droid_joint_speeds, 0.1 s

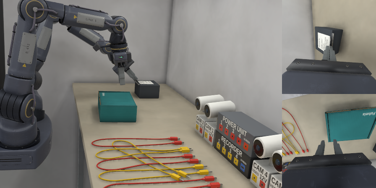R joints -66 26 -55 86 0 75 16, 458 -108 176, 14 1 -99, 6 100 1, 28. L joints -14 20 -27 99 -3 15 78, 600 312 98, 71 1 -71, -71 -2 -71, 0. Torso joints 404. Base. Camera 234 -1405 466, 22 94 -25, 97 -21 7

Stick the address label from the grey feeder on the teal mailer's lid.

[0.01, 0.01, 0.00, 0.00, 0.00, 0.00, 0.00, 0.74, -0.25, -0.17, -0.18, -0.04, -0.13, 0.22, 0.14, 1.00, 0.000, 0.000, 0.000, 0.00]
